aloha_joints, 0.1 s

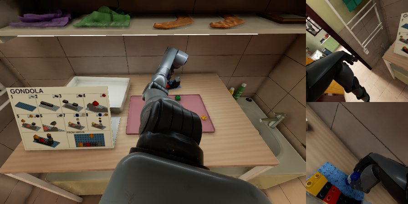R joints 25 52 99 50 -8 -70 -39, 179 -886 64, 3 -1 -100, 54 -84 3, 28, tips 17 23 123, 25 69 125, 6 68 125, -14 42 56. L joints 73 58 -46 123 64 -98 72, 552 86 349, 0 0 -100, -100 0 0, 96, tips 17 13 122, 29 -106 123, 6 -107 125, -18 -107 121. Torso joints 676. Base. Head -75 45. Camera 72 -79 594, 19 -69 -70, -96 -27 0
[1.281, 1.018, -0.802, 2.141, 1.117, -1.714, 1.256, 1.00, 0.017, 0.013, 0.122, 0.029, -0.106, 0.123, 0.006, -0.107, 0.125, -0.018, -0.107, 0.121, 0.444, 0.915, 1.727, 0.877, -0.135, -1.215, -0.680, 0.30, 0.017, 0.023, 0.123, 0.025, 0.069, 0.125, 0.006, 0.068, 0.125, -0.014, 0.042, 0.056, 0.676, 0.000, 0.000, 0.000, -1.302, 0.779]

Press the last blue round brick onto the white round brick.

[1.281, 1.018, -0.802, 2.142, 1.117, -1.714, 1.256, 1.00, 0.017, 0.013, 0.122, 0.029, -0.106, 0.123, 0.006, -0.107, 0.125, -0.018, -0.107, 0.121, 0.447, 0.916, 1.724, 0.883, -0.136, -1.221, -0.680, 0.42, 0.017, 0.016, 0.123, 0.026, 0.077, 0.125, 0.006, 0.077, 0.125, -0.014, 0.041, 0.060, 0.676, 0.000, 0.000, 0.000, -1.302, 0.779]
